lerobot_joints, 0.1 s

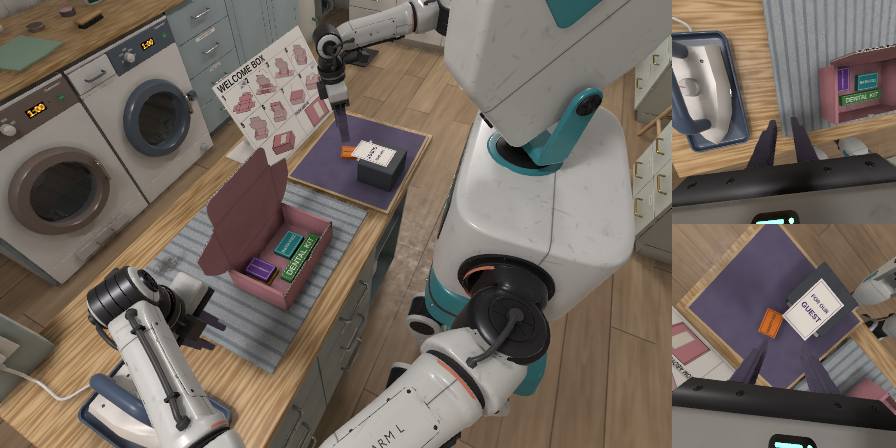R joints 111 49 -116 88 -75 89 1, 481 -327 136, -12 -7 -99, -55 83 1, 60. L joints 93 63 -88 91 102 -89 25, 479 328 142, -1 -21 -98, -7 -98 21, 26. Torso joints 368. Base. Camera 159 460 791, 25 -56 -79, -92 -38 -2
{"right_j1.pos": 111.1, "right_j2.pos": 49.0, "right_j3.pos": -115.8, "right_j4.pos": 88.0, "right_j5.pos": -75.3, "right_j6.pos": 89.0, "right_j7.pos": 1.2, "right_grip.pos": 47, "left_j1.pos": 92.8, "left_j2.pos": 62.7, "left_j3.pos": -88.3, "left_j4.pos": 91.4, "left_j5.pos": 102.1, "left_j6.pos": -89.0, "left_j7.pos": 25.3, "left_grip.pos": 21, "t1.pos": 367.5, "forward.pos": 0.0, "left.pos": 0.0, "turn_left.pos": 0.0}

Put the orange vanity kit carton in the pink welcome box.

{"right_j1.pos": 110.4, "right_j2.pos": 51.3, "right_j3.pos": -116.5, "right_j4.pos": 84.9, "right_j5.pos": -75.4, "right_j6.pos": 89.0, "right_j7.pos": 4.9, "right_grip.pos": 47, "left_j1.pos": 92.8, "left_j2.pos": 62.6, "left_j3.pos": -88.3, "left_j4.pos": 91.4, "left_j5.pos": 102.1, "left_j6.pos": -89.0, "left_j7.pos": 25.3, "left_grip.pos": 21, "t1.pos": 367.5, "forward.pos": 0.0, "left.pos": 0.0, "turn_left.pos": 0.0}
